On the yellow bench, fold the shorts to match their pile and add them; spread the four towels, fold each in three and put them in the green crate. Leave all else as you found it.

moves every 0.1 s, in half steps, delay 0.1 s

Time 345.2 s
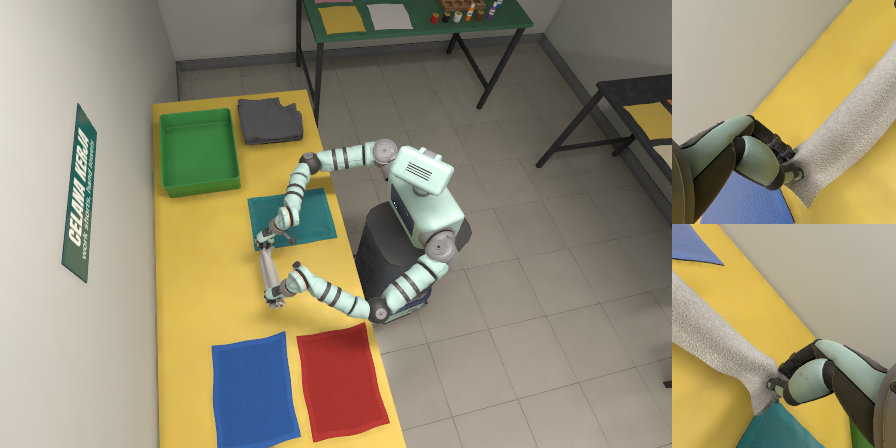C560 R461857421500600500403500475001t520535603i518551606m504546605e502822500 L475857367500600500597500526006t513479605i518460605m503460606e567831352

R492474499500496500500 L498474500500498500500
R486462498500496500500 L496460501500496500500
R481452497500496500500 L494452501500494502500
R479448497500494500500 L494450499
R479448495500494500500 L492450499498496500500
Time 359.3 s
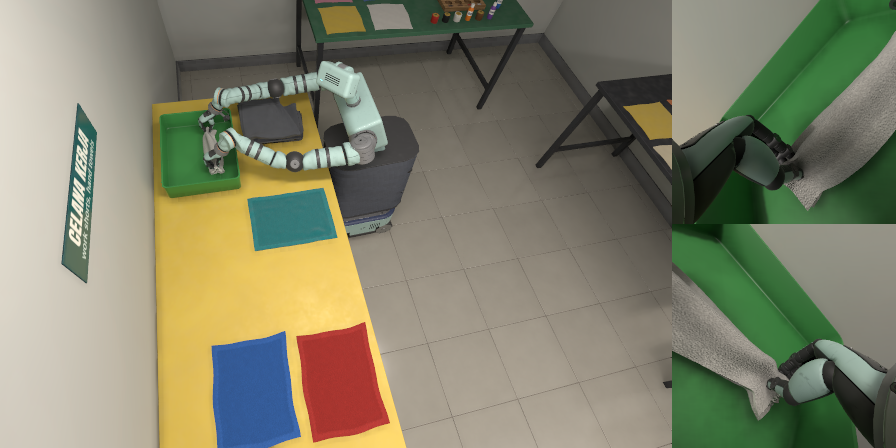C560 R377874581500600500403500474001t520535603i517551606m505546605e455849633 L391874527500600500597500526006t513478605i518459605m503460606e486848521

R500504500 L502504500
hold
R504500501
hold
hold
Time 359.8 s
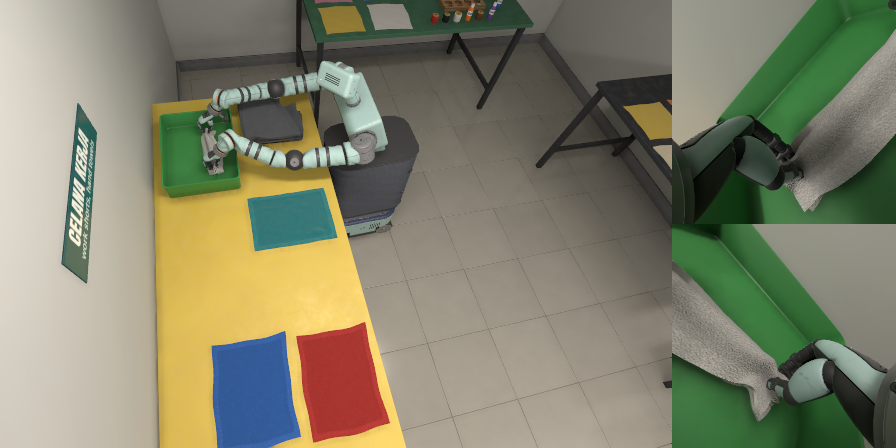C560 R376875580500600500403500474001t520535603i517551606m505546605e455848632 L390875527500600500597500526006t513478605i518459605m503460606e485847522

R505502503 L506502499
R507506503 L508508499
R507508503 L510510500500500502500
R507508503 L510510500
R504506501500500500500
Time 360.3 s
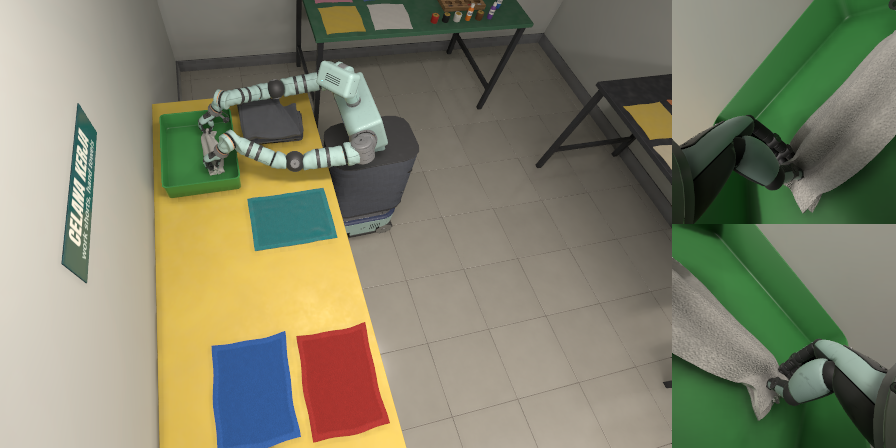C560 R377876580500600500403500474001t520535603i517551606m505546605e455850633 L391877527499600500597501526006t513478605i518459605m503460606e486849521

hold
hold
R502498500 L504498499
hold
hold
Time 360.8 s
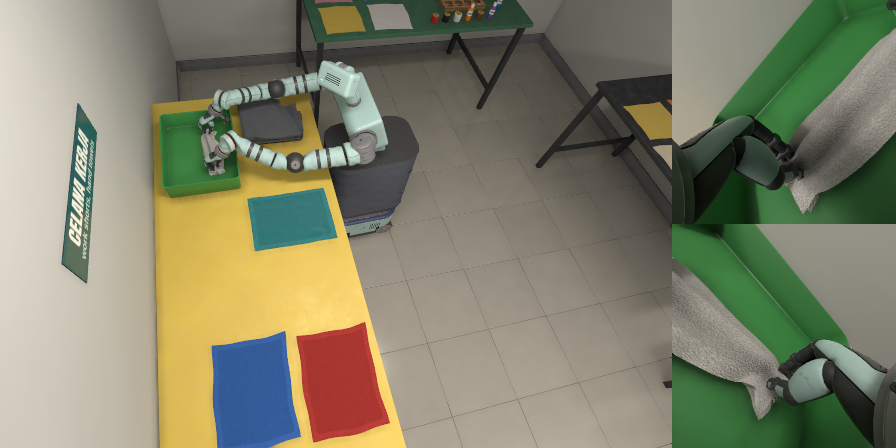C560 R377876580500600500403500474001t520535603i517551606m505545605e455850633 L391877527499600500597501526006t513478605i518459605m503460606e486850521

R504500501
Lt506453474i495529480
R502500502500500500500t498527485i499477489m499493496 Lt504460482i497521488m501508494
Rt494501499i500498498m499510500 Lt501485496i499497499m500487500
Rt493477502i500518500m499519501 Lt499511500i500473501m500473501
Rt493471501i501522499m500524500 Lt499518500i500472500m500473500
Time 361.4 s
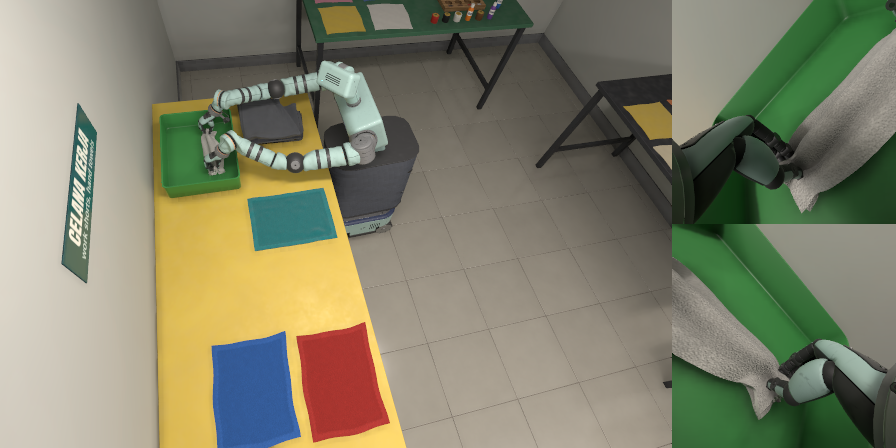C560 R377876580500600500404499474005t519533603i517552606m503550604e455850633 L391877527499600500597501526011t513477605i518454606m502453606e486850521

Rt494469500i501523499m501524500 Lt500521499i499471497m502478498
Ri500517498m501519499 Lt500517498i499479496
Rt499494500i500511498m501514499 Lt500511498i499486496m501495499
Rt501502500m500508499 Li500498500
Ri500502500 Lt500495501i500508502m499502501
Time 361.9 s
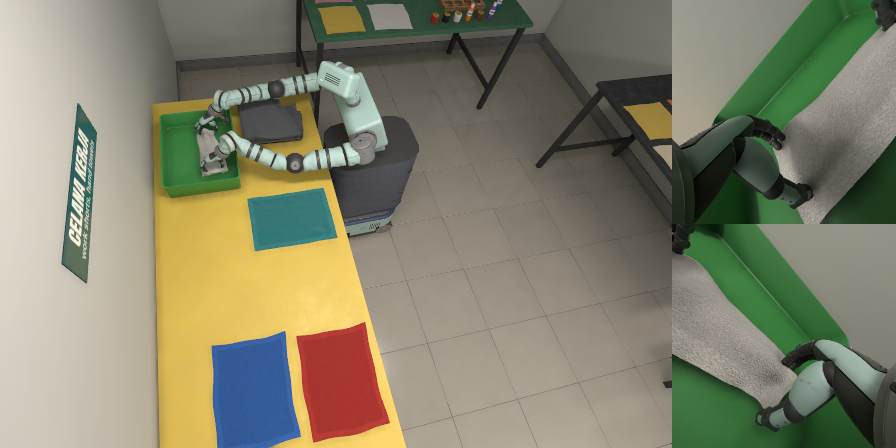C560 R376877580500600500403499474065t512502604i518579604m504579604e455850633 L391877527499600500597501526064t513500603i517419603m504427605e486850521

Rt501503500i500499500m499500500 Lt501481501i500518502m500506500
Ri500497501m500497500 Lt502467497i500524499m500510499
Ri500496501m500495501 Lt502464493i500524497m500512498
Ri500495501m500495501 Lt501476494m500511498
Ri500495501m500495501 Lt500492498i500508499m500509499
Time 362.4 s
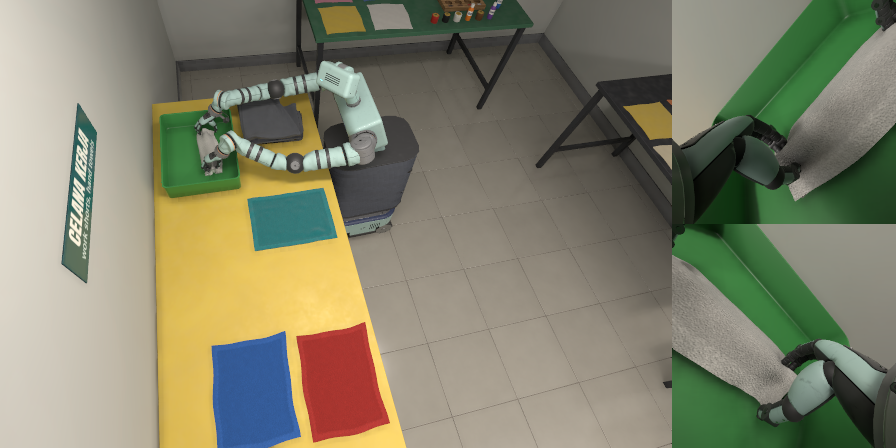C560 R376877580500600500403499474060t513505604i518578604m504578604e455850633 L391877527499600500597501526016t514470601i517444603m504438604e486850521

Ri500495501m500495501 Lt500500501i500505500m500506501
Rm500496501 Lt499502501i500504500
Ri500497500m499496500 Lt499503501i500503500
Lm500503500
Lt499502501i500502500m500502500
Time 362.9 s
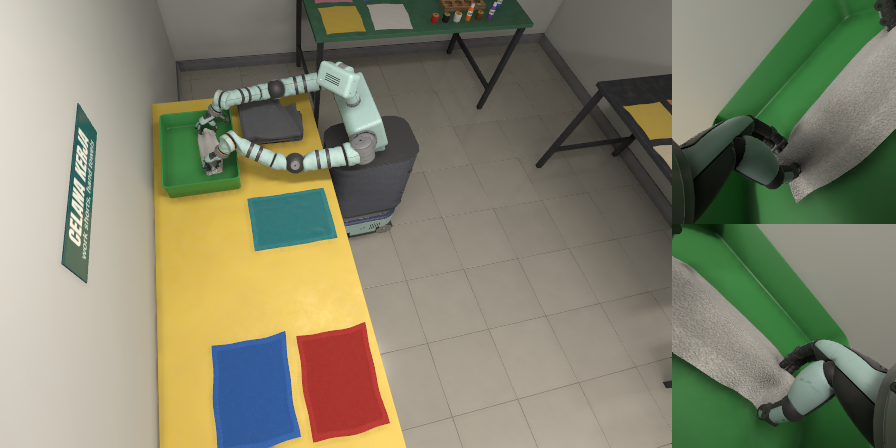C560 R376877580499600500403499474054t513506604i518572605m503572605e455850633 L391877527499600500597501526016t514474603i517446605m503444605e486850521

Li500501500
Lt499501500
Rm500501500
hold
Rm501501500 Lt499500500
Ri500500501m501501501
hold
Ri499501500
Rm500501500 Li501500500
hold
Lt500501500i500499500m500499500
Lt499507501i500493501m500493501
Ri501500500 Lt499515501i500484501m500485501
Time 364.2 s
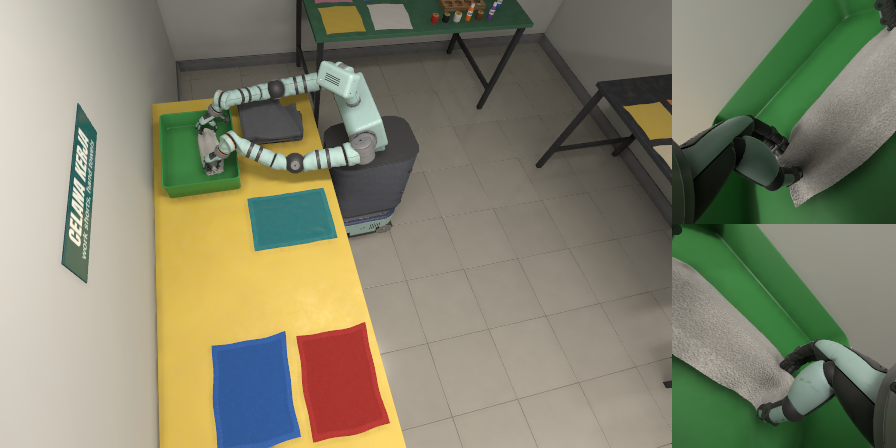C560 R376877580500600500403499474054t513506604i517573605m504573606e455850633 L391877527499600500597501526020t513478604i518445605m503444605e486850521

Lt500517500i500482500m500482500
Lt500515499
Lt500511499
Rm500501499 Lt500508499i500497500
hold
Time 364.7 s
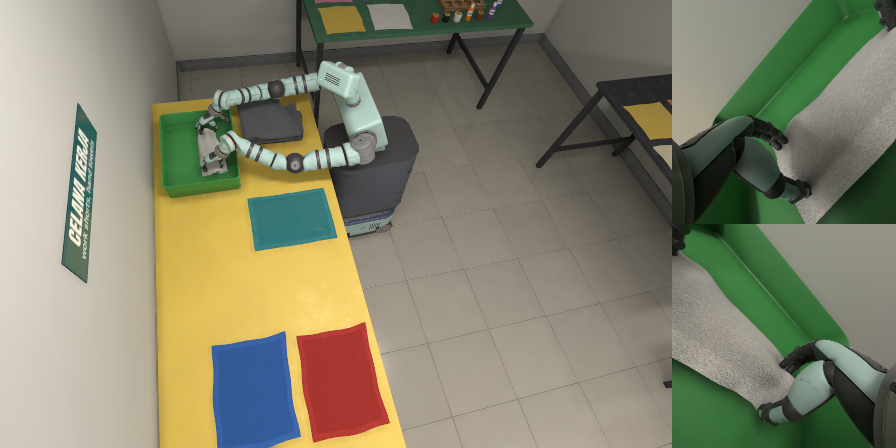C560 R376877580500600500403499474054t513506604i518572605m504573606e455850633 L391877527499600500597501526058t513497604i518427605m503426605e486850521

Lt500499500
Lt500497501
hold
hold
Rm499500501
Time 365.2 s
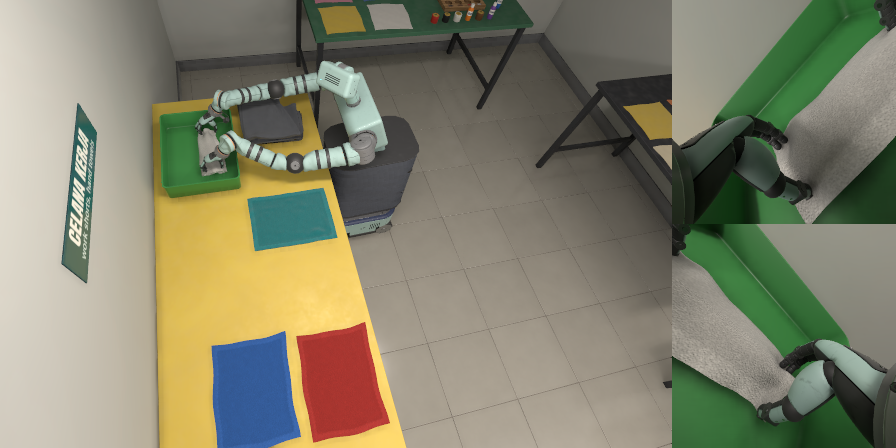C560 R376877580500600500403499474054t513506604i518572605m504573605e455850633 L391877527499600500597501526059t512497605i518425605m503425605e486850521

Lt500499500
Lt500497500i500503500m500501500
Lt501490500i500507500m500504500
Lt501483499i500511499m500506499
Ri500501500 Lt501488499m500506499
Lt500493499i500506500m500506500
Rm501500500 Li500504500m500506500
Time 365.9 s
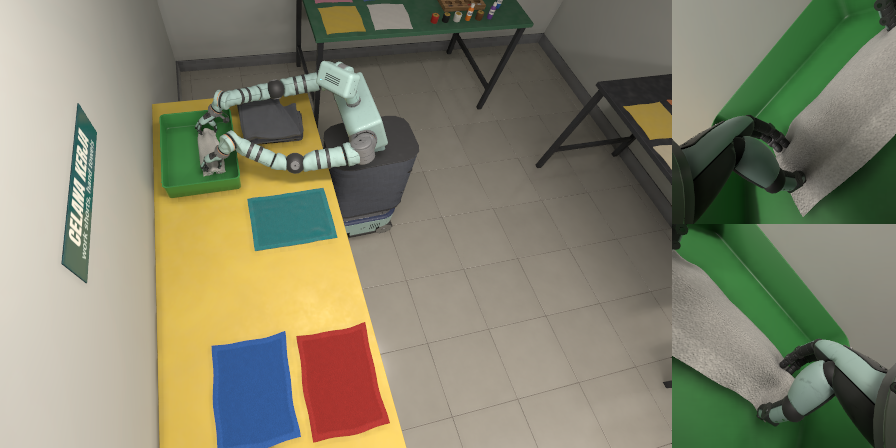C560 R376877580500600500403499474054t513506604i518573605m503573605e455850633 L391877527499600500597501526037t514483604i518436605m503431604e486850521

Lt499500500
Lm500504500
Lt500501500
Rt500506500i500496500m500495500 Lt500501500
Ri500495500 L504500499t500506501i500495501m500496501
Ri500495500m500495500 L506502499t500512501i500488501m500489501
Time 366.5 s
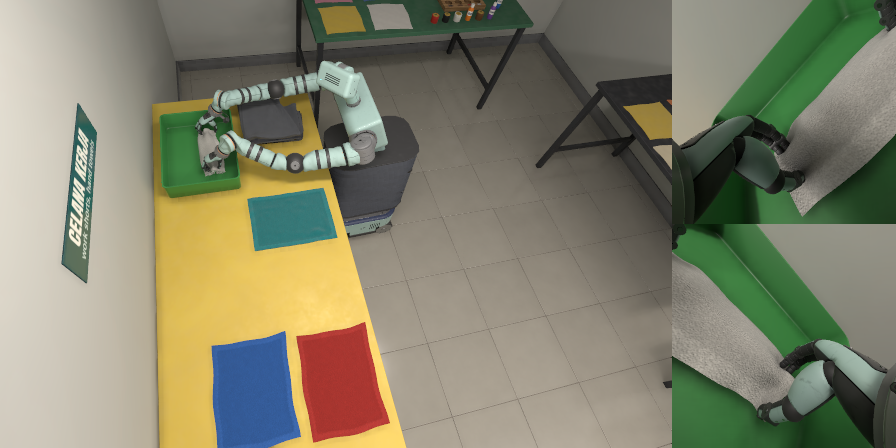C560 R376877580500600500403499474053t513507604i518572605m504572605e455850633 L391877527499600500597501526032t513483604i518439605m503437605e486850521

R502496502t500503500i500498500m500499500 L506502499t500514500i500486500m500487500
R502492500t500515498i500490499m500495499 Lt500512500i500487500m500489500
R502492500t500502500i500498500m500499500 L504500501500500498500t500510499i500491499m500492499
R500492498t499498500 Li500494499m500494499
R498496498 L506500501t500505499i500496499
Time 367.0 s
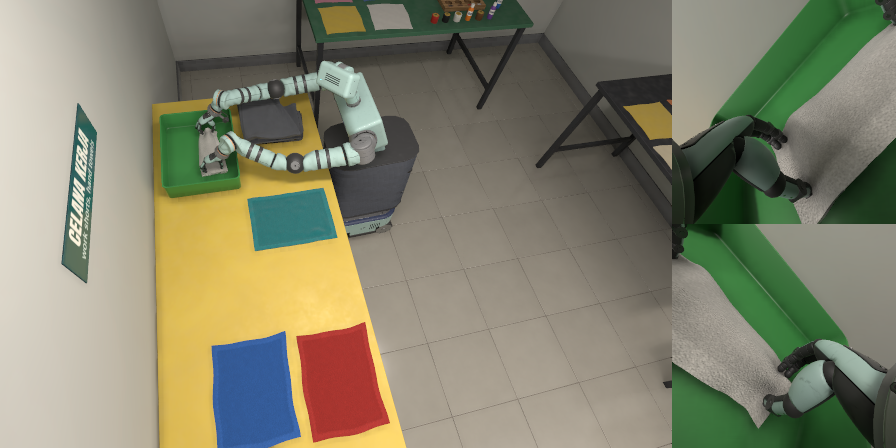C560 R376876580500600500403500474033t513519604i518564605m504566605e455849632 L391878527500600500597500526061t513497605i518423605m503424605e486850521

R500500500 Lm500497500
R500502500 L504498499i500499500
R500502502 Lt500500501i500501500
R502502502 Lt500491501i500507501m500503501
Lt500482500i500512501m500506500
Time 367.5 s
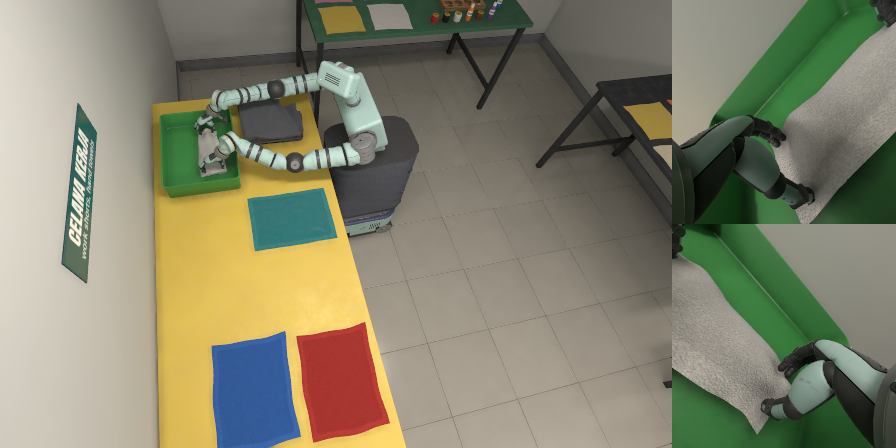C560 R374877580500600500403500474041t512512604i518566605m504567605e456848630 L391878526500600500597500526069t513502604i518420605m503420605e486850521

Ri500501500 Lt501474498i500518500m500509500
Lt501474496i500518499m500510499
Lt501485497m500510499
Lt500494499i500508499m500509500
Lt500501501
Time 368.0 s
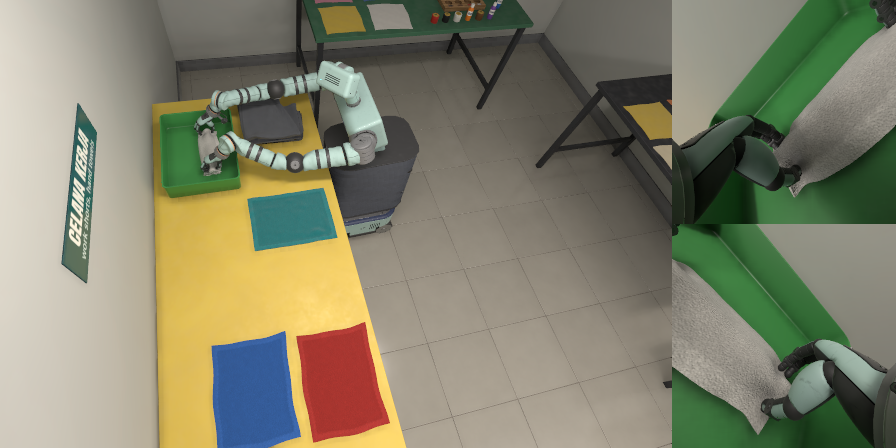C560 R374877580500600500403500474042t512512604i518566605m504567605e456848630 L391878527500600500597500526026t513474602i518439605m504433604e486850521

Rm499500500 Lt500503501i500503500m500504501
R506498501 Lm500503500
Lt499502501i500501500
R507498503 Lt499502501m500502500
hold
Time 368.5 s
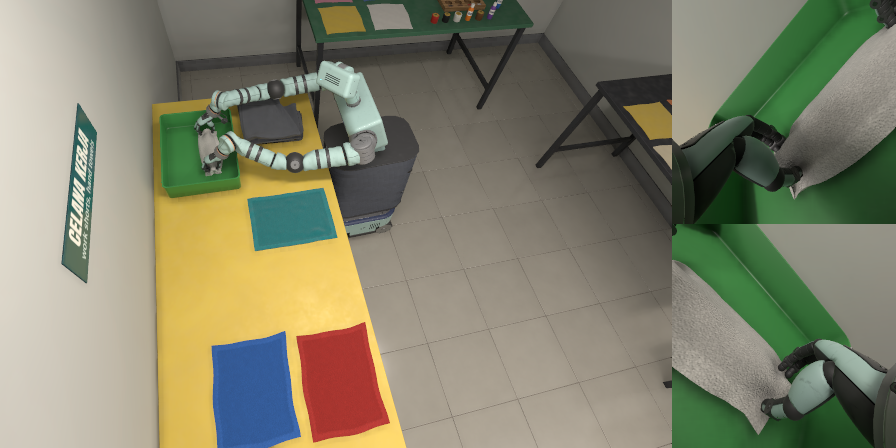C560 R375877580500600500403499474042t512512604i518567605m503567605e456848630 L391878527500600500597500526025t513478604i518442605m504439605e486850521

hold
R504500499m501500500 L506492501
R504502499502500498500 L506484501t500501500
R506502499 L504480501
R506502499 L504482501
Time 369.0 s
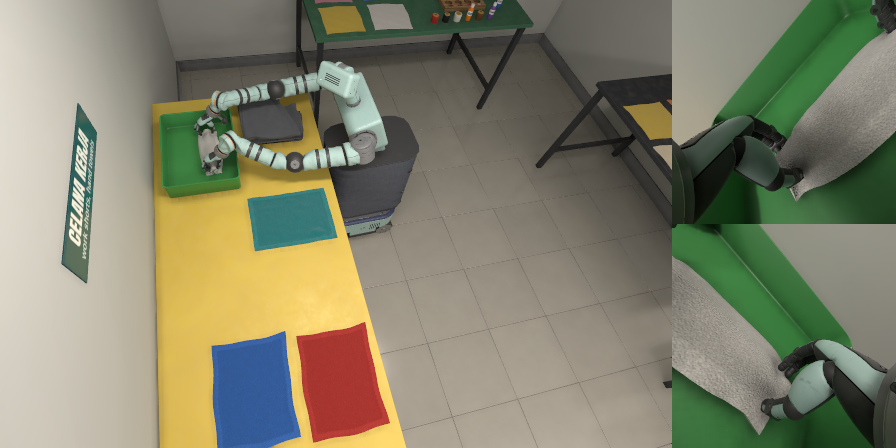C560 R374878580500600500403501474042t512512604i518567605m503567605e456848630 L391876527500600500597500526026t513479604i518442605m504440605e486849521

Rt501499501 L506488501
R506502501
Ri499500500
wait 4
R504498501500500500500t500500499
hold
hold
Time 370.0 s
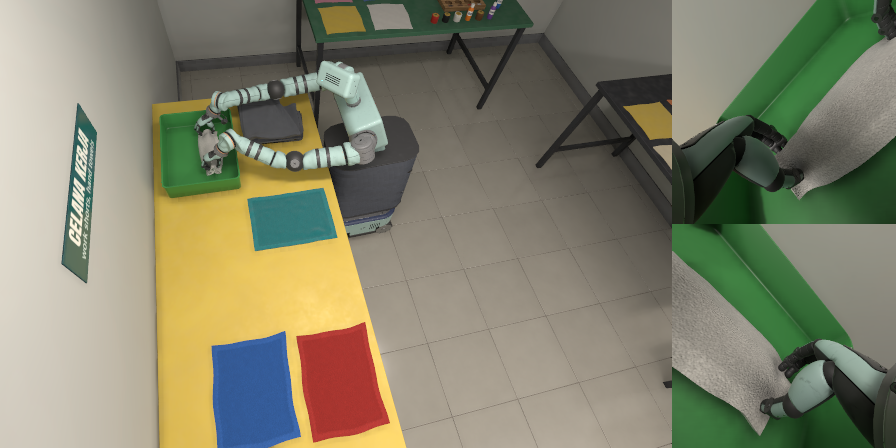C560 R374878580500600501403500474042t513512605i517567605m503566605e456848630 L391875527500600500597500526026t513480604i518442605m504440605e486848522

Ri500500501
R504496501
Ri501500500
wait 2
Ri500501500
R506496501
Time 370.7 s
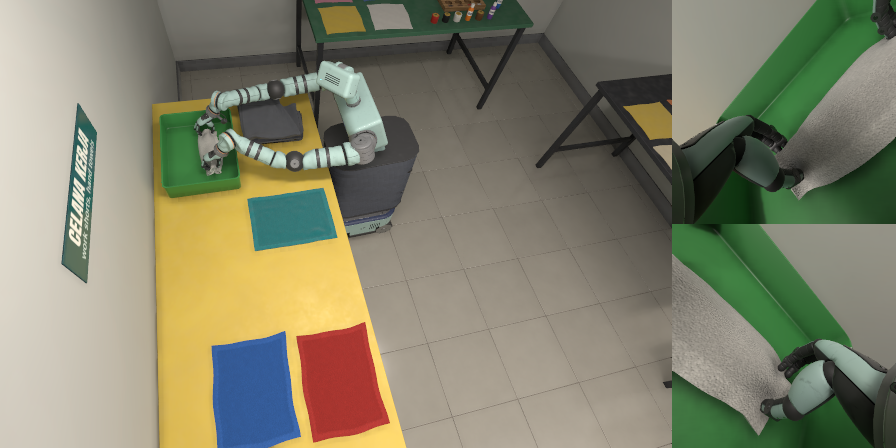C560 R374878580500600501403500474042t513512604i518566605m504566605e456847629 L391875527500600500597500526026t513480604i518442605m504440605e486848522

hold
Ri500501500
hold
Rt500496500i500506500m500506500
Rt500490501i500513500m500513500
Rt500487501i500518499m500518500
Ri500516498m500516499
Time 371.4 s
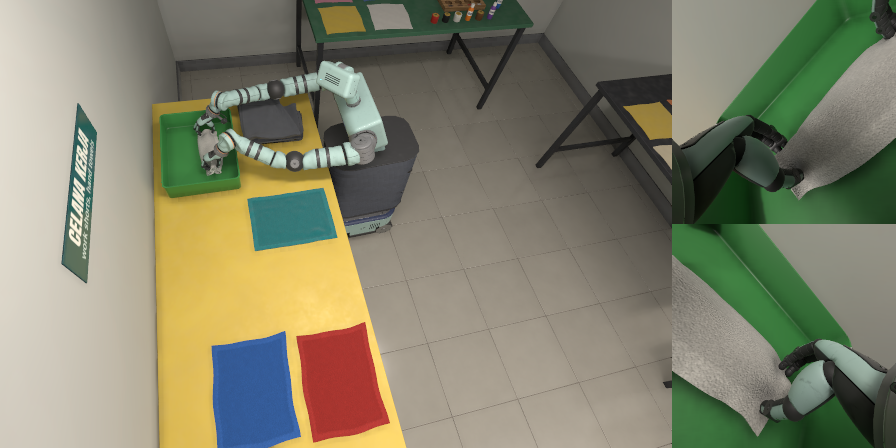C560 R374877580500600501403500474051t513509604i518572606m504572605e456847629 L391875527500600500597500526026t513480604i518442605m504440605e486848522

Ri500506499m500505499
Ri500499501
Rt500509501i500490502m500495501
Rt501522500i499483502m500492501
Rt502533497i499477500m500489500
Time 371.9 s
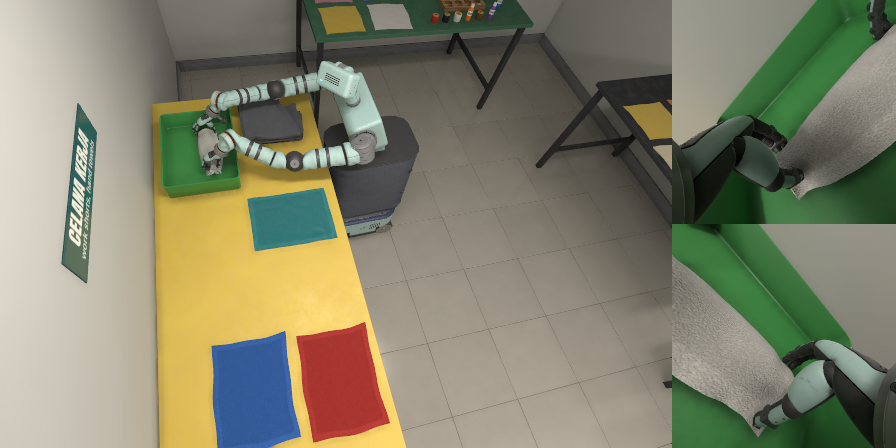C560 R374877580500600501403500474070t513500605i518582606m504583605e456847629 L391875527500600500597500526026t513480604i518442605m504440605e486848522

Rt501524497m500491500
Rt501516495i500485497m500486499
Rt500507497i500489497m500485499
Rt500501499i500493498m500489499
Rt499498501i500496500m500495500
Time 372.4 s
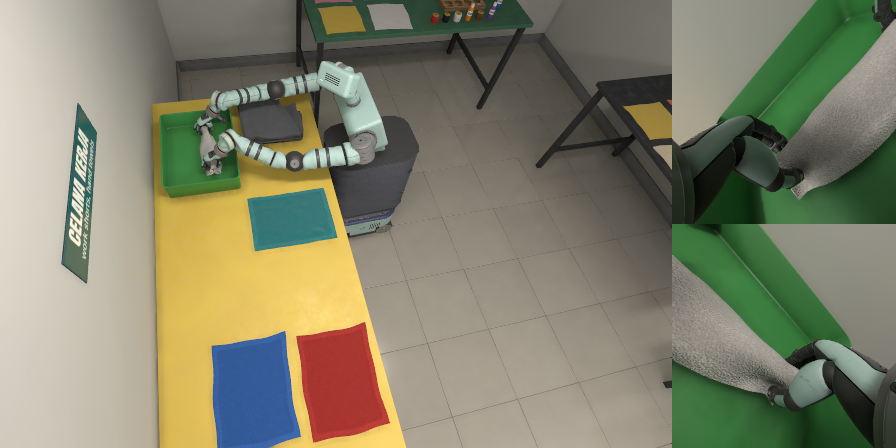C560 R374877580500600501403500474021t514529602i517559605m504565605e456847629 L391875527500600500597500526026t513480604i518442605m504440605e486848522

R505498503t499497501i500498500
Rt499498501
Rm500499500
Rt500499500
hold
Rt500499500
Ri500499500
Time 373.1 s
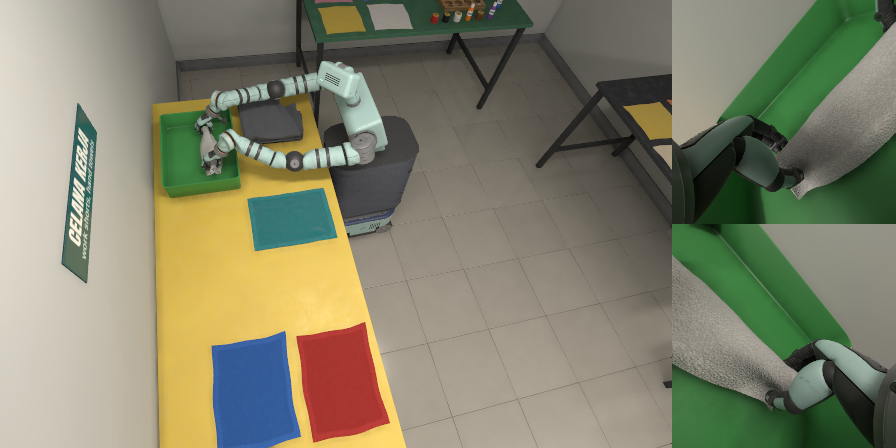C560 R374878580500600501403500474024t513522604i517558605m504560605e456847629 L391875527500600500597500526026t513480604i518442605m504440605e486848522

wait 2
R508496501
R510494500t500494501i501505501m500505501 L506498501t500505501i500495501m500495501
R508490501498498500500t499481502i501518502m500517502 Lt500518501i500483502m500483502
R508488501t500471500i500527500m500526501 L504498501t500528500i500472500m500474501
Rt500474498m500524499 Lt500525498m500476499
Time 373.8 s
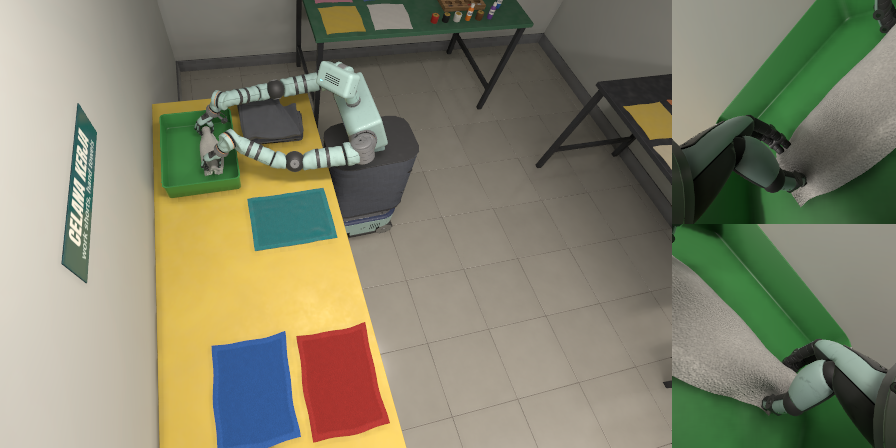C560 R375877579500600500404500473046t512511606i518570607m504570607e456847630 L391875527500600500597500526046t513490606i518431607m504430607e486848522

Ri500514497 Li500485497
Ri500506498
hold
hold
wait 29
R507486503t500501500i500499500m500498500 L508488501t500495501i500501500m500502500
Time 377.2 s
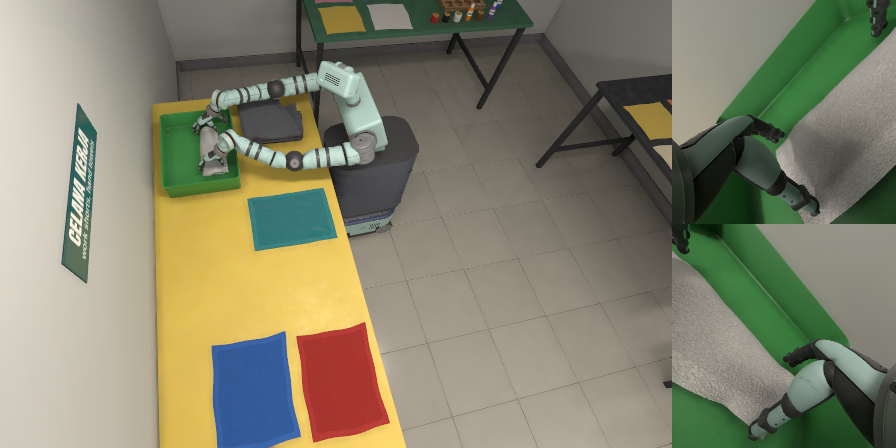C560 R375876579500600500404500473081t513490603i518587605m504589605e456847630 L391875527500600500597500526080t513510603i518413605m504411605e486848522

R507476503t500506501i500493500m500492500 L508478501500500502500t500489501i500507500m500508500
R507466505t500512501i500489500m500488500 L508468499t500485501i500511500m500513500
R509460507500502500500t500515501m500488500 L508462499t500487500m500512500
R511456504t500513500i500491499m500488500 L508458499t500489500i500510499m500512500
R509454505t500511500i500496500m500489500 L510458498t500495500i500505500m500510500
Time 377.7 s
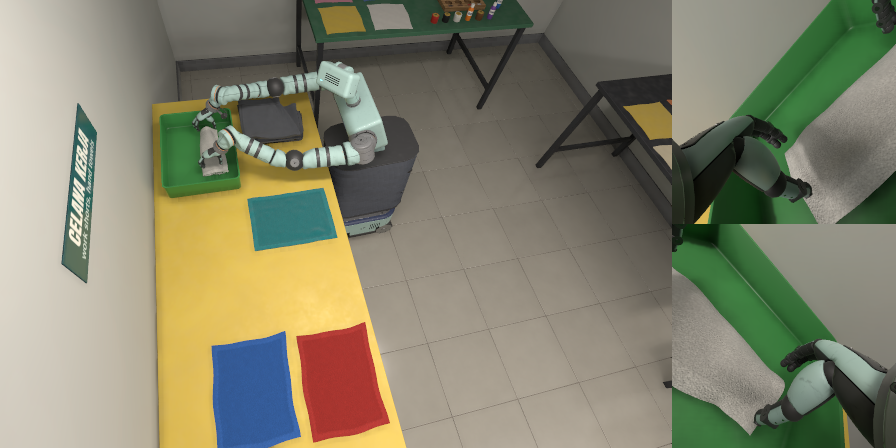C560 R375869580500600500403500474061t513503605i518575605m504577605e455845631 L391868527499600500597501526058t513495605i517424605m504423605e485846521

R509456505t500505500i500495500m500495500 L510458498t500496500i500506500m500505500
R509458505t500501500i500499500m499500500 L508458499i500501500m500499500
R509464505t501511499i500491500m500498500 L508468501t500488499i500507500m500501500
R509474505t500501500i500498500 L508476501t500499500i500502500m500502500
R507486503t500510499i500493500m500495500 L506486501t501489499i500509500m500506500
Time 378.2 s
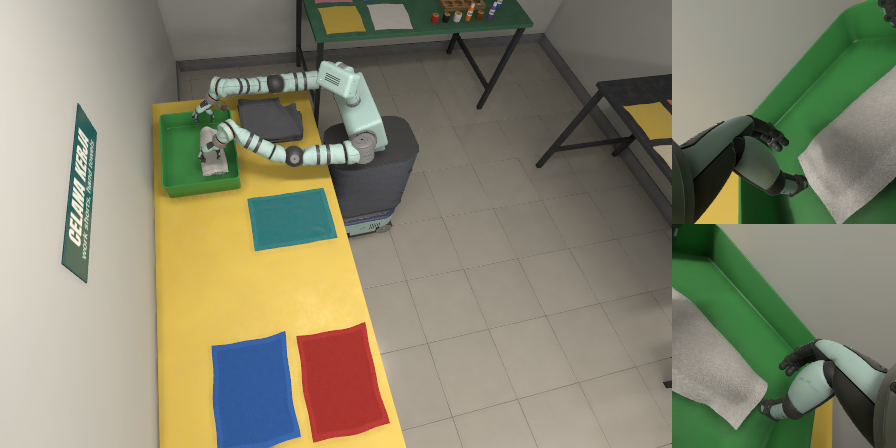C560 R376859581500600500403500474042t513513604i517567605m503570605e455839630 L392859526499600500597501526042t513486604i517432605m504430605e485840522

Rt499496500i500501500m500499500 Lt500504500i500499500m500502500
Lt500504500
hold
Rt500501500i500498500m500497500 L506498501t500501500i500501500m500502500
R506502501500500502500t501509499i500494499 L511504502t500492500i500506500
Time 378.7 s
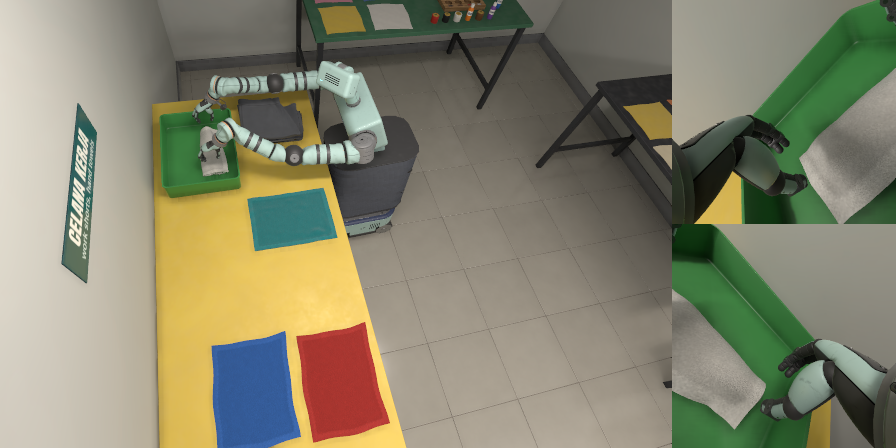C560 R376858581500600500403500474043t512511604i517567605m503568605e455839630 L392858526499600500597500526043t513488604i517433605m504433605e485839522

R508510501t500502500i500498500m500498500 L513512504498500502500t500498500i500502500
R510518500500500502500t501511498i500493499m500496499 L515522504t500490498i500506499m500504499
R512526500498500502500t500497500i500502500m500499500 L517528505498502502500t500502500i500499500m500501500
R514528498499500504500m500501500 L517532507
R512528498m500502501 L517532507501500504500t500505501
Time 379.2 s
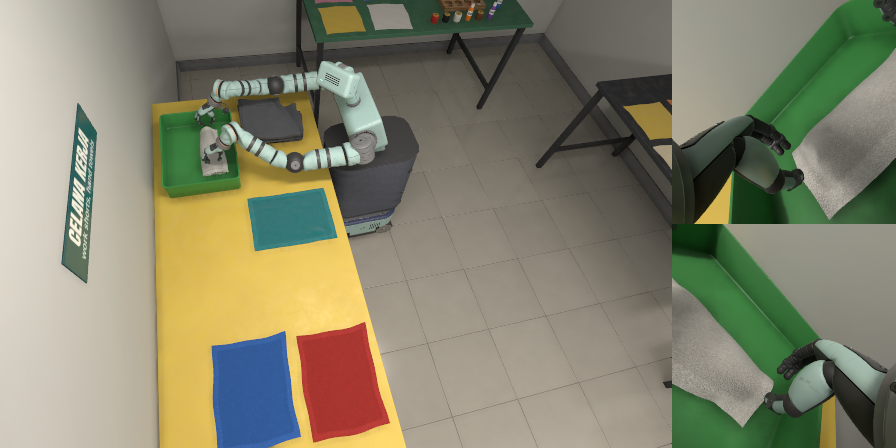C560 R378863581498600499403498474032t513518604i517562605m503563605e455844633 L395864527498600499597503525032t513482604i517437605m504436605e486847519

R512528500499500504500t500497501 L517530505
R512530500499500504500 L517532503499500504500
R510532500 L513532504
R506532501500500502500 L509530503
R504526501 L506522501
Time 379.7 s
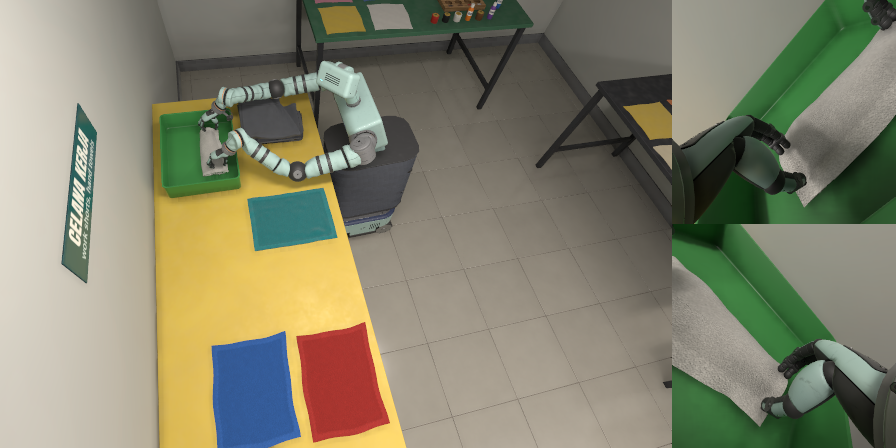C560 R380873581495600499404495474039t513514605i517565605m503565606e455853637 L398874529494600498597506525037t513485605i517436605m504436605e489858516

R506516501 L506516499
R506506501
R504500501i500500501
hold
hold
Rm500499499
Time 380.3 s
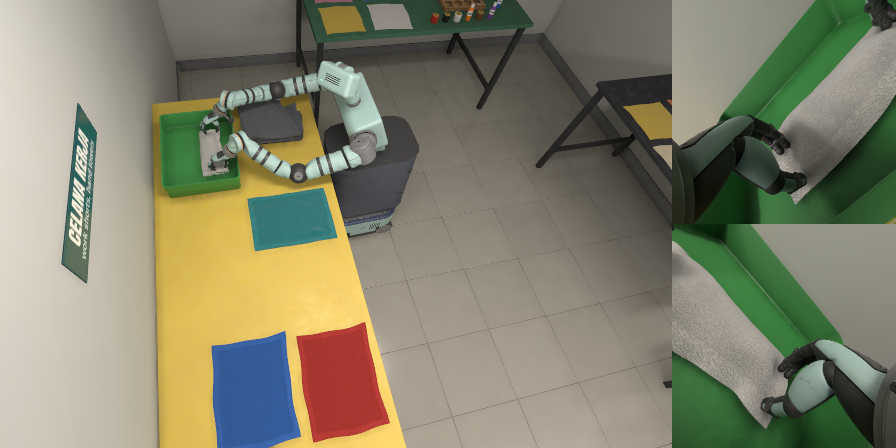C560 R380876581494600499404494474038t513514605i517565606m503564605e456856638 L398877528495600498597506525037t513485605i517436605m504436605e490861515

hold
Ri501499500 L502498500
hold
Lm499499500
L502496502
Li501499500
Ri500500499m500500501
Re496484503
Re492470513
R502496502e490464516 Lm501500501
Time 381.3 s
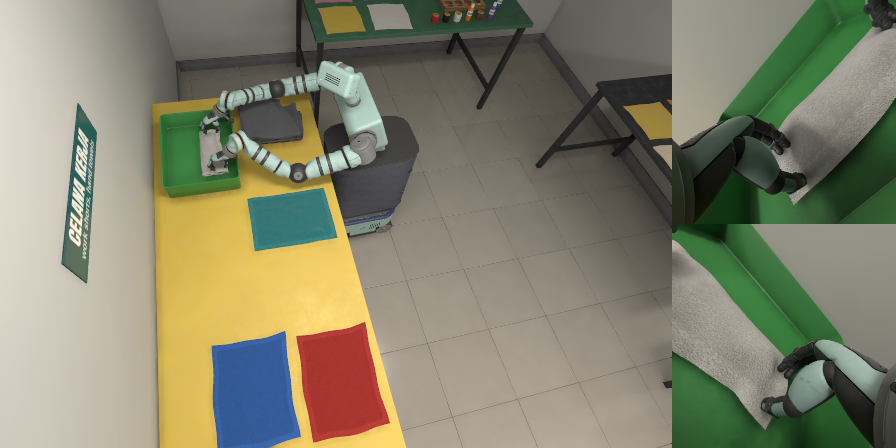C560 R380876581494600499404494474038t513514605i518564605m503564605e455855639 L398877528495600498597506526038t513486605i518435605m503435605e490861516

Ri499500500e492464513
Re493462509
Rm500501500e497470505 Li499501500
hold
Ri500500501
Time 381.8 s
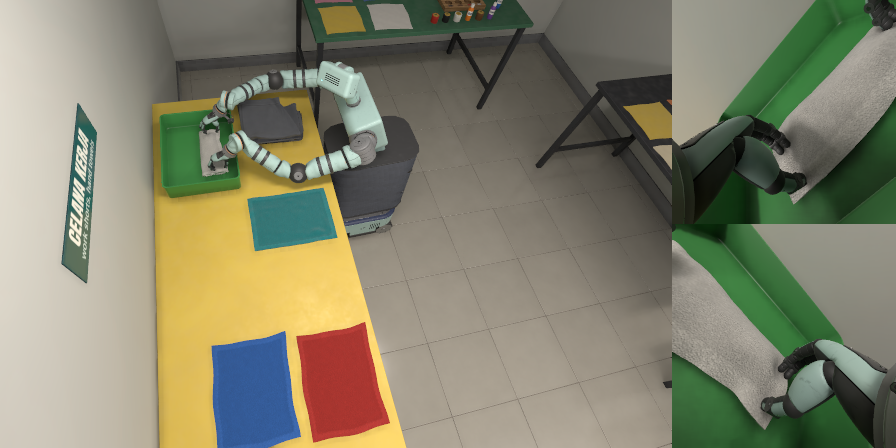C560 R380876581494600499404494474038t513514605i517565605m503564605e453845644 L398877528495600498597506526038t513486605i518435605m504435606e490861516

Lm500500499
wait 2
R504500501 L504498499
Ri501500500 L502502500
R502500502 L502504500
L504502499i501500500
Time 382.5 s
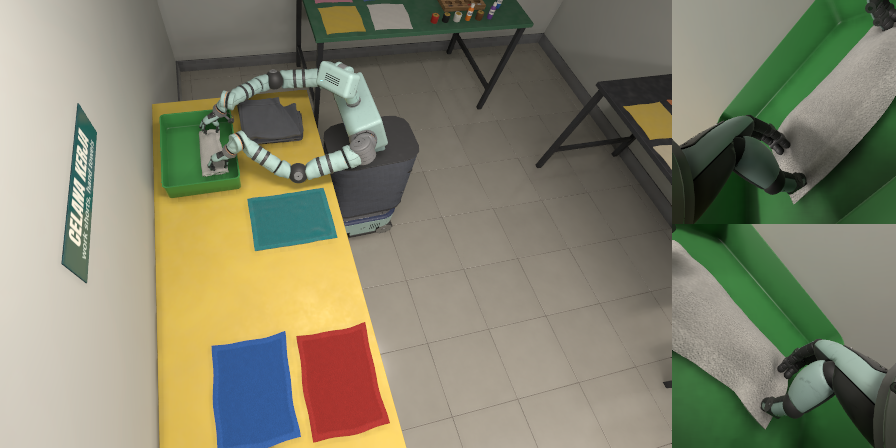C560 R380876581494600499404494474038t513514605i518565606m503565605e453845644 L398877528495600498597506525037t513486605i517436605m504435605e490861516

R502500500 L504504499
L502504500
hold
R502500500m500501500 L502502500i500499500m499499501
R502502500
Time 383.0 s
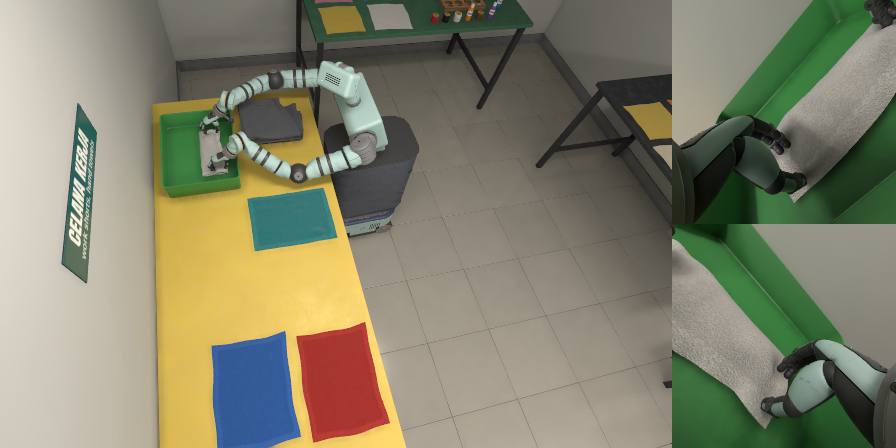C560 R380877581494600499404494474038t513514605i518564606m504565605e453845644 L398878528494600498597506525037t513486605i518436605m504436605e490862516

Ri499500500 L502504500
Ri499500499m500501500 Li499499501
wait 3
Rt500504500i500498501m500498501 Lt500497500i500504500m500503501
Rt500505500i500496501m500496501 Lt500495500i500507499m500505500
Rt500505500
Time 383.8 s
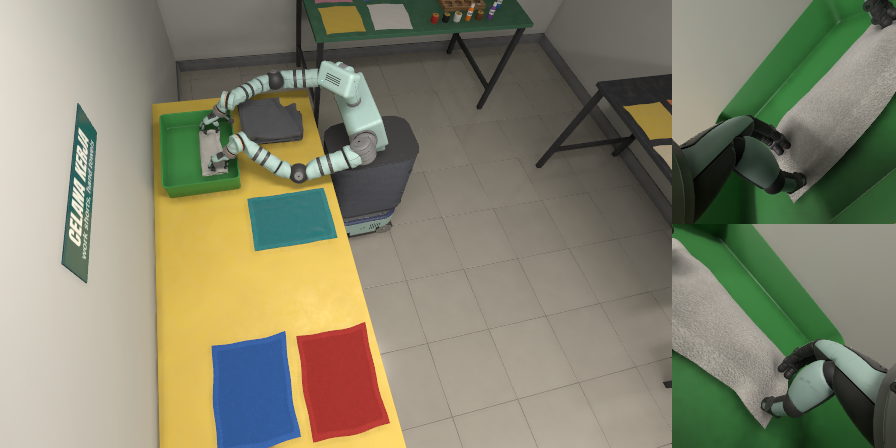C560 R380877581494600499404494474036t513515605i518564605m504564605e453845644 L398878528494600498597506525035t513485605i517437606m503437605e490862516

Rt500505500i500495500m500494500 Lt500495500i500507500m500505500
R504498501t500505500i500494500m500494500 Lt500495500i500505500m500505500
Rt500505500i500494500m500494500 Li500505500
Rt500505500i500494500m500494500 Lt500495500i500507500m500505501
Rt500505500i500493500m500494500 Lt500495500
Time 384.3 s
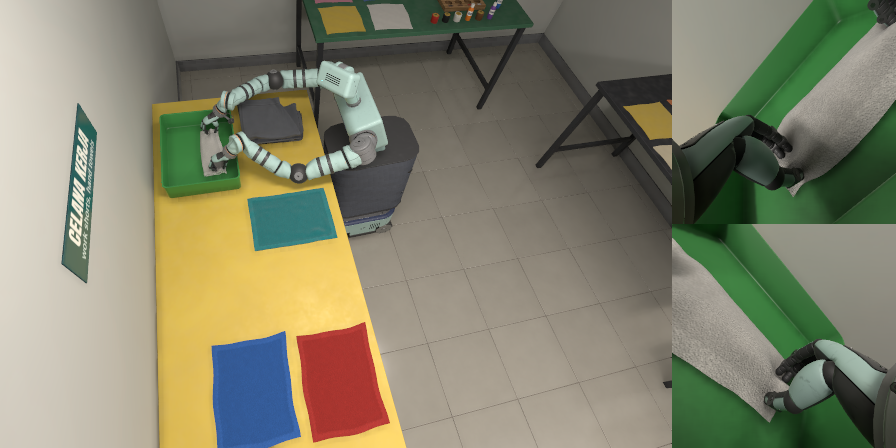C560 R380877581494600499404494474024t513521605i518558606m504557606e453845644 L397878528494600498597506525024t513479605i518443606m503443605e490862516

Rt500505499i500493499m500494499 Lt500495500i500507500m501505500
Rt500506499i500492499m500493499 Lt500494499i500509499m501506499
Ri500492499m500494499 Lt499493499i500505499m500507499
Rm500494500 Lt499497499m500504499
Rt499505500i500493500m500494500 Lt501480493i499516494m500507497
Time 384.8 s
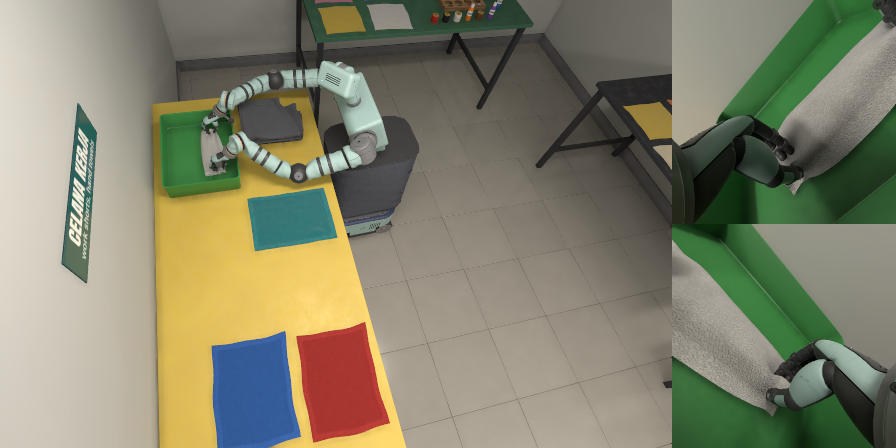C560 R380877581494600499404494474012t513525605i518551606m503549606e453845644 L398878528494600498596506525018t513477605i518447607m503447606e490862516

Rt499503500i500493500m500494500 Lt504465483i498527488m501512494
Rt500501500i500492499m500493499 Lt506456474i498532482m501515492
Ri500490497m500492498 Lt505461476i498529483
Rt500502499i500495498m500492498 Lm500512494
Rt501516496i499490496m500495497 Lm500512494
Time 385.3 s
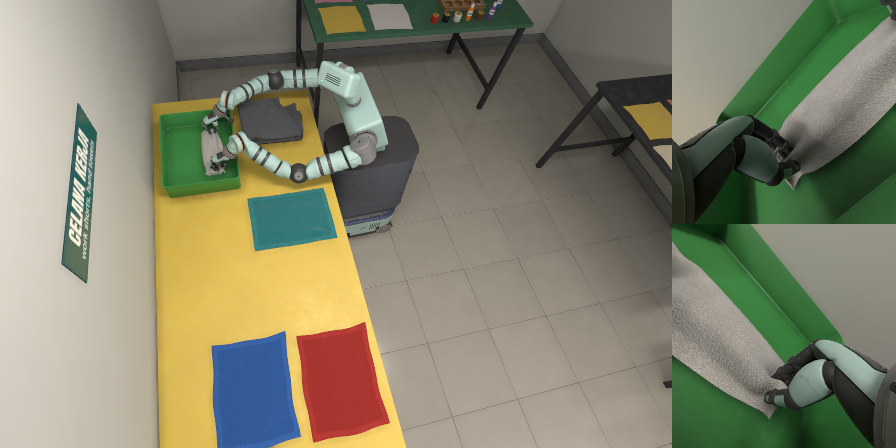C560 R380876581494600499404494474009t513522606i518544606m503544606e453845644 L398878528494600498597506525006t515470603i518452605m504450604e490862516

Rt503533487i497481491m501491494 Lt505462476i498530483m500513494
Rt506545475i496472483m502486490
Rt506545473i496471482
Rt506544473m501486491 Lt505462475i498531482m500514493
Ri496472482
